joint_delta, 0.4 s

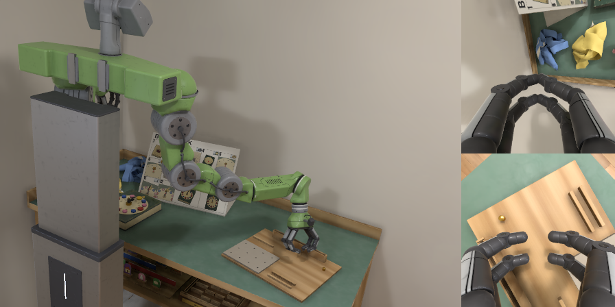R joints 36 12 44 34 14 -113 -139, 416 -563 866, -27 -28 -92, -75 66 2, 27, tips 18 -21 131, 18 21 130, -18 21 130, -18 -21 131. L joints 36 -10 95 48 68 -134 14, 530 425 1190, 52 1 -85, -84 17 -51, 0, tips 19 4 146, 18 -5 145, -18 -5 146, -18 4 146. Torso joints 781. Base. Camera -1028 -926 1816, 84 40 -37, 46 -88 9

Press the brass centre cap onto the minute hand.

R565708293411392708293499i500500500m500501500r500500500 Lt500470480i500539471m500539470r500461470 B500500500
